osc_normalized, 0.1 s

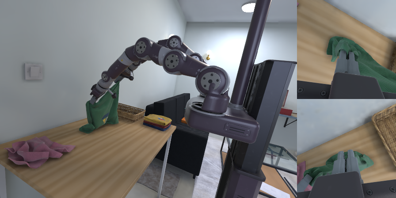R 711 -135 350, 68 0 -73, -19 -97 -18, 7. L 719 80 221, 59 -13 -80, 17 -95 28, 4. Base. Camera 70 758 463, 37 -91 -19, -91 -40 14

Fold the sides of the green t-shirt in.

[-0.079, -0.001, -0.073, -0.007, 0.066, 0.001, 0.89, -0.062, 0.002, -0.079, -0.001, 0.065, 0.016, 0.92, 0.000, 0.000, 0.000]
